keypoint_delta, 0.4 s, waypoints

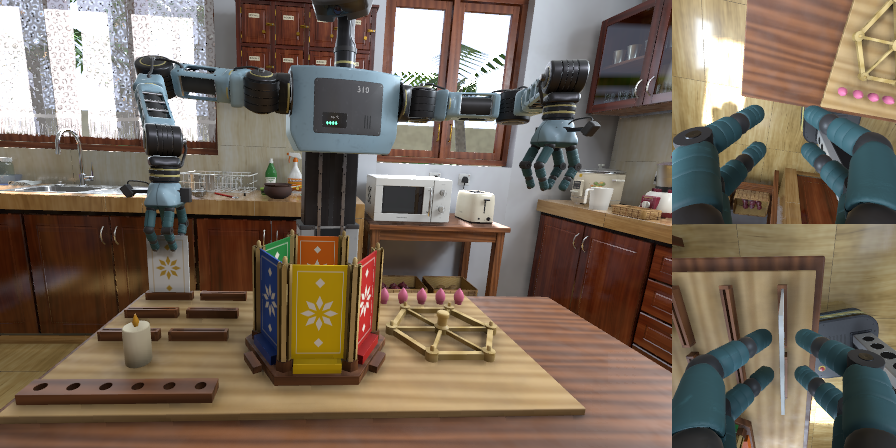R -365 204 721, 0 100 -3, -6 3 100, 18, tips 19 -17 131, 19 17 131, -19 17 131, -19 -17 131. L 469 43 747, 0 100 0, -97 0 -23, 32, tips 19 24 131, 19 -24 131, -19 -24 131, -19 24 131. Base. Camera 347, 1 20 98, 100 -4 0

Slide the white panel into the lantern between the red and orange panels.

R500500498500500511501499491t500506500i500495500m500495500r500504500 L500500499495500500504500502t500500500i500499500m500499500r500500500 B500500500
